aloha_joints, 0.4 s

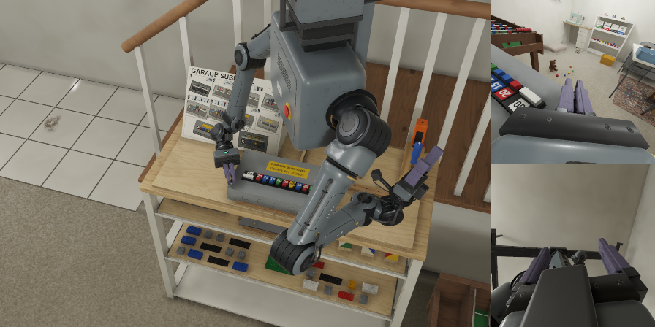R joints -43 23 -21 130 44 72 143, 240 -246 580, 38 0 92, 73 61 -30, 94. L joints -31 43 -67 53 -38 66 127, -216 227 106, -2 -98 -21, -100 2 0, 8. Torso joints 715. Base. Camera -412 -1139 1625, 13 68 -72, 98 -21 -3
[-0.535, 0.750, -1.163, 0.919, -0.656, 1.145, 2.224, 0.08, -0.752, 0.396, -0.363, 2.277, 0.772, 1.265, 2.493, 1.00, 0.715, 0.000, 0.000, 0.000]

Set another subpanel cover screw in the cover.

[-0.522, 0.736, -1.180, 0.890, -0.653, 1.159, 2.223, 0.06, -0.752, 0.396, -0.363, 2.277, 0.772, 1.265, 2.493, 1.00, 0.715, 0.000, 0.000, 0.000]
